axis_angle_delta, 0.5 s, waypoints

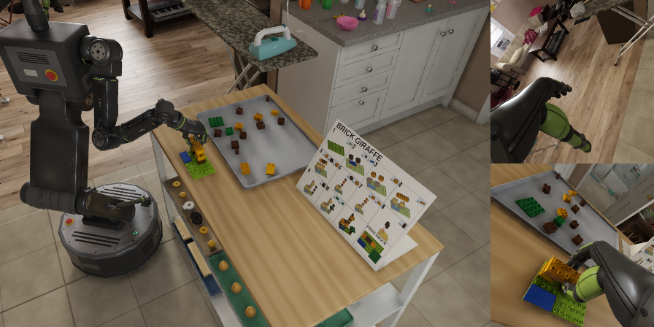R -31 -553 79, 0 0 -100, 62 -78 0, 25, tips 15 27 124, 24 67 125, 7 68 125, -10 43 56, -22 41 51. L 443 259 335, 0 0 -100, -100 0 0, 96, tips 15 12 123, 21 -106 124, 4 -106 125, -13 -107 122, -28 -104 102. Base. Camera -1135 -978 1070, 71 14 -69, 20 -98 0

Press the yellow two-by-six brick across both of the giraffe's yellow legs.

right position: 0.0 -0.1 -0.4; gripper: 1.1; thumb: 0.4 3.1 -1.2; index: -0.2 -1.7 -0.5; middle: -0.1 -1.4 -0.6; ring: 0.0 -0.1 0.0; little: 0.0 0.0 0.0
left rotation: 0.66 0.75 0.04 0.1
base: 0.0 0.0 0.0
